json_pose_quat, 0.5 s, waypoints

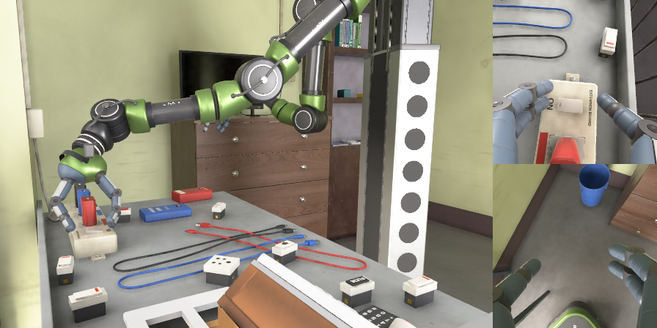R 435 -466 899, 41 -29 -86, -62 -78 -3, 82, tips 0 -50 145, 12 49 146, -12 49 146. L 696 418 782, -22 53 -82, 92 38 0, 55, tips 0 36 146, 12 -34 147, -12 -39 148. Base. Camera 480 1159 1003, -11 -98 -16, -99 11 0
{"right": {"position": [0.435, -0.466, 0.899], "rotation": [0.071, 0.911, -0.321, 0.251], "gripper": 0.082, "thumb": [0.000, -0.050, 0.145], "index": [0.012, 0.049, 0.146], "middle": [-0.012, 0.049, 0.146]}, "left": {"position": [0.696, 0.418, 0.782], "rotation": [0.252, -0.531, -0.792, -0.167], "gripper": 0.055, "thumb": [0.000, 0.036, 0.146], "index": [0.012, -0.034, 0.147], "middle": [-0.012, -0.039, 0.148]}, "base": [0.000, 0.000, 0.000]}

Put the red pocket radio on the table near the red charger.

{"right": {"position": [0.380, -0.588, 0.876], "rotation": [0.177, 0.887, -0.314, 0.289], "thumb": [0.000, -0.051, 0.145]}, "left": {"position": [0.681, 0.380, 0.829], "rotation": [0.194, -0.438, -0.857, -0.191], "gripper": 0.080, "thumb": [0.000, 0.049, 0.146], "index": [0.012, -0.048, 0.147], "middle": [-0.012, -0.049, 0.147]}, "base": [0.000, 0.000, 0.001]}
